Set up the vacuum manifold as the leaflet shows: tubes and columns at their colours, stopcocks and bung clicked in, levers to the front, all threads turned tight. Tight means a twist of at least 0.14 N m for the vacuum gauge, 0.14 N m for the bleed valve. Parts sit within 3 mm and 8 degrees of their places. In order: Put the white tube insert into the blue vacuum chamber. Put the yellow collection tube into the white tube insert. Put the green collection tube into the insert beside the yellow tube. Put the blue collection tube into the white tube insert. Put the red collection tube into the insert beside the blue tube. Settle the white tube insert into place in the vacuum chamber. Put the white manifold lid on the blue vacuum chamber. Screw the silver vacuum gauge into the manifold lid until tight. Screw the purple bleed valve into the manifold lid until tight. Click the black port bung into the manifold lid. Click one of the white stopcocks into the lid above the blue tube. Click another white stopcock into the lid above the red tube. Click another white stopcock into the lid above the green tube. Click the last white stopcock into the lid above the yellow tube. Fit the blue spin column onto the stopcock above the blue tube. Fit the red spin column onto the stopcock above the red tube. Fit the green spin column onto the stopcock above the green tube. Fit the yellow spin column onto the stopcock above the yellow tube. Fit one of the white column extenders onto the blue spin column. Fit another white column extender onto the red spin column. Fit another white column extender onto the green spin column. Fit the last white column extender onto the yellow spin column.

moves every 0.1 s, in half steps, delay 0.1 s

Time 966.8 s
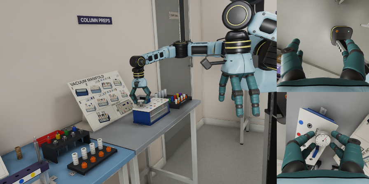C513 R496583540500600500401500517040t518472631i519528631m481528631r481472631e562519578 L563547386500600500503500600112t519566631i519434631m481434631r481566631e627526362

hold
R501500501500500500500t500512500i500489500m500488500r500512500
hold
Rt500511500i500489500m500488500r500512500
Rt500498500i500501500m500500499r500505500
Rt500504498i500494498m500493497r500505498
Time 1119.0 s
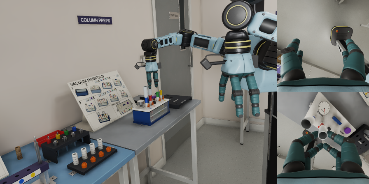C513 R514563539500600501493499600016t519484630i519516631m481506628r481495628e573503589 L563547387500600500503500600112t519566631i519434631m481434631r481566631e627527362

hold
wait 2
R501500501t500505498i500490496m500494497r500507497
Rt500499500i500501500m500499500r500499500
Rt500498500i500502500m500502500r500498500
R503500503t500496500i500504500m500504500r500496500
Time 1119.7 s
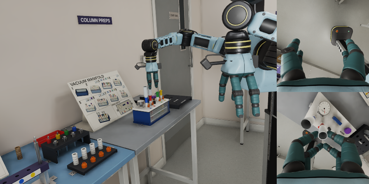C513 R515563539500600501493499600019t519482630i519518631m481508629r481493629e573503589 L563547386500600500503500600112t519566631i519434631m481434631r481566631e627527362

Rt500494500i500506500m500511501r500489501
Rt500494501m500512502r500487502
Rt500498501i500502500m500510502r500489502
R501494501m500506501r500493501
R501474501m500504501
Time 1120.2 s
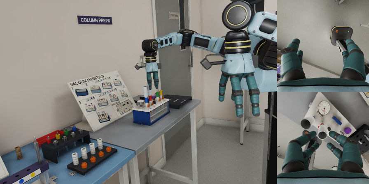C513 R515563539500600501493499600030t519477631i519523631m481520630r481480631e573503589 L563547387500600500503500600112t519566631i519434631m481434631r481566631e627527362

R503452506r500497500
R510436531
R518432564500498500500
R525444606500496500500
R531458636500494500500
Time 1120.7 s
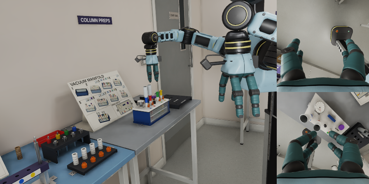C513 R517551548499600501492499600029t519477631i519523631m481522631r481477631e578500594 L563547386500600501503499600112t519566631i519434631m481434631r481566631e627527362

R535476655
R537488662500494497500e580524567
R538498664
R537504662501494499500
R537520660501494499500
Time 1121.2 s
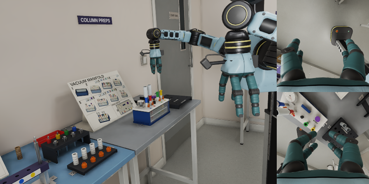C513 R524548582500600500489500599029t519477631i519523631m481522631r481477631e595506608 L563547387500600500503500600112t519566631i519434631m481434631r481566631e627527362

R536538654501494499500
R534570641501494499500
R529598623
R523624596503496500500
R518642570503494500500
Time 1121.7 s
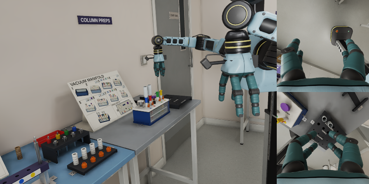C513 R531564610500600499485501599029t519477631i519523631m481522631r481477631e607516614 L563547387500600500503500600112t519566631i519434631m481434631r481566631e627527362

R512646543
R508636524501496501500e500518500
R506606511
R504572504
R503540500
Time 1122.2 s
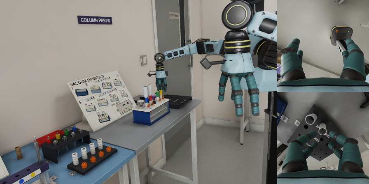C513 R532590616501600500482501598029t519477631i519522631m481522631r481477631e607520615 L563547387500600500503500600112t519566631i519434631m481434631r481566631e627526362

hold
hold
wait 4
R503498497
hold
hold
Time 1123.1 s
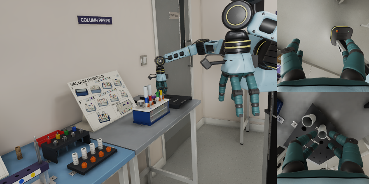C513 R532592616500600500482500598029t519477631i519522631m481522631r481477631e607521615 L563547387500600500503500600112t519566631i519434631m481434631r481566631e627526362

hold
R501500499t500506500i500495500m500494500r500505500
R500502497t500502500i500499500m500498500r500501500
Rt500505498i500492498m500491497r500508498
Rt500505500i500496500m500495500r500504500
Rt500504501
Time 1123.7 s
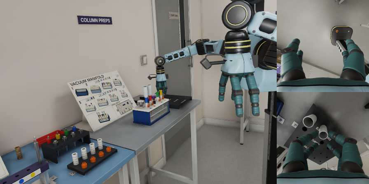C513 R532592616500600500482500598020t519482630i519518630m481517630r481482630e607521615 L563547387500600500503500600112t519566631i519434631m481434631r481566631e627526362

Rt500498501i500502501m500498501r500502501
Rm500497501r500503501
Rr500504500
Rt500505499i500495499m500496499r500503499
R501496501t500510497i500488496m500490495r500509496
